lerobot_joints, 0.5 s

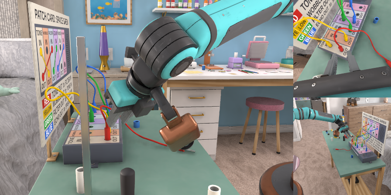R joints -37 24 85 -44 71 -82, 824 382 112, 46 -48 -75, -72 -70 0, 27. Camera 725 934 300, 6 -97 -24, -100 -6 1
{"j1.pos": -36.6, "j2.pos": 24.2, "j3.pos": 85.2, "j4.pos": -44.4, "j5.pos": 70.6, "j6.pos": -82.0, "grip.pos": 25}

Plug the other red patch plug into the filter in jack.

{"j1.pos": -31.3, "j2.pos": 15.1, "j3.pos": 85.4, "j4.pos": -7.6, "j5.pos": 77.1, "j6.pos": -106.9, "grip.pos": 25}
